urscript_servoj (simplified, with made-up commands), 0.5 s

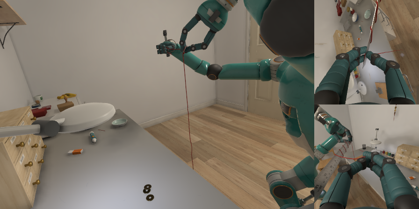R joints 111 46 -12 56 126 -87 41, 627 -76 389, -10 99 -5, 99 10 0, 0, tips 0 3 143, 12 0 145, -12 -3 145. L joints 153 75 -59 116 -89 99 -95, 498 138 387, 73 -11 -68, -68 -22 -70, 0, tips 0 6 144, 12 -4 146, -12 -6 147. Torso joints 270. Camera 418 726 395, 31 -90 -30, -95 -29 -13
right: servoj([1.9364, 0.8104, -0.2056, 0.9821, 2.2076, -1.5134, 0.7151])
right: rq_move(255)
right: set_thumb([0.000, 0.003, 0.143])
right: set_index([0.012, 0.000, 0.145])
right: set_middle([-0.012, -0.003, 0.145])
left: servoj([2.6725, 1.3147, -1.0293, 2.0186, -1.5549, 1.7335, -1.6531])
left: rq_move(255)
left: set_thumb([0.000, 0.006, 0.144])
left: set_index([0.012, -0.004, 0.146])
left: set_middle([-0.012, -0.006, 0.147])
set_torso([0.270])

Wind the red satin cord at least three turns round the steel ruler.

right: set_thumb([0.000, 0.027, 0.125])
right: set_index([0.012, -0.022, 0.132])
right: set_middle([-0.012, -0.024, 0.131])
left: servoj([2.6721, 1.3152, -1.0287, 2.0188, -1.5549, 1.7326, -1.6523])
left: set_thumb([0.000, -0.022, 0.125])
left: set_index([0.012, 0.020, 0.132])
left: set_middle([-0.012, 0.020, 0.132])
